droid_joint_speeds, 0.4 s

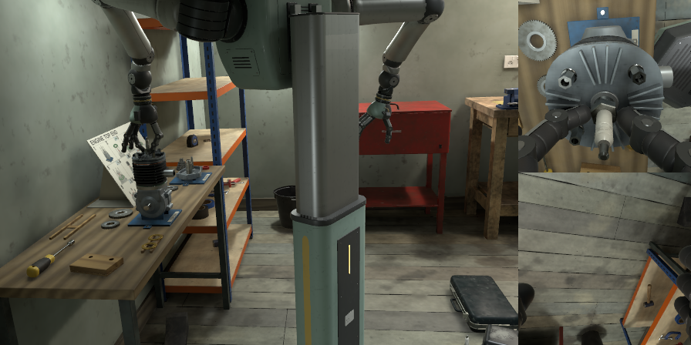R joints 84 137 -120 105 -44 7 6, 94 -634 202, 26 5 -96, 62 76 21, 117, tips 0 -68 145, 23 67 147, 0 67 147, -23 67 147. L joints 109 8 -138 91 -44 18 -162, 553 83 260, 1 0 -100, -90 -43 -1, 20, tips 0 19 144, 23 -76 145, 0 -18 146, -23 -78 145. Torso joints 920. Base. Camera -784 1034 596, 64 -72 -27, -76 -65 -5

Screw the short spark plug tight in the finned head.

[0.00, 0.00, 0.00, 0.00, 0.00, 0.00, 0.00, 0.07, 0.000, 0.000, 0.000, 0.000, 0.000, 0.000, 0.000, 0.000, 0.000, 0.000, 0.000, 0.000, -0.25, 0.20, 0.45, -0.09, -0.47, -0.18, 1.61, 0.75, 0.000, 0.015, 0.001, 0.000, -0.009, -0.002, 0.000, -0.016, 0.001, 0.000, -0.008, -0.005, -0.001, 0.000, 0.000, 0.000]
